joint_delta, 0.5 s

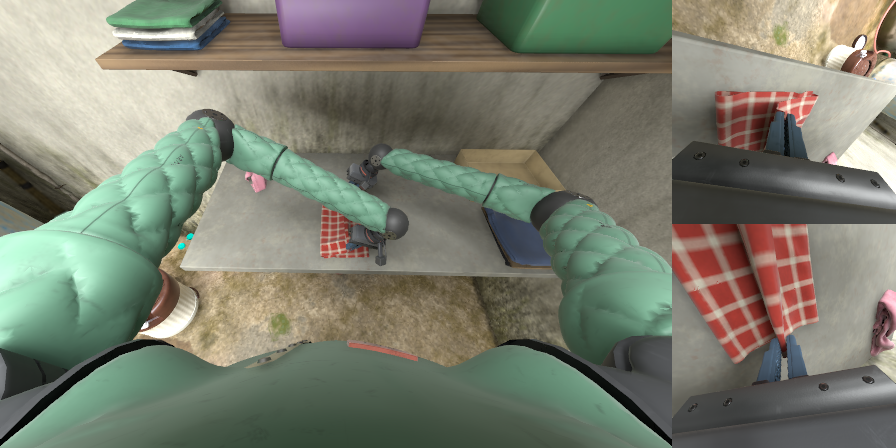R joints 58 38 -78 96 79 -57 52, 779 -53 885, 7 50 -86, -1 87 50, 10. L joints 79 9 -116 112 70 -101 109, 514 -53 884, 13 50 -86, -3 86 50, 3. Torso joints 823. Base. Head 0 55. Camera 138 -4 1570, 57 0 -82, 0 -100 0

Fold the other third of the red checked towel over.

R454521524473556554408495 L475443480426513476499497 B500500500 E501500
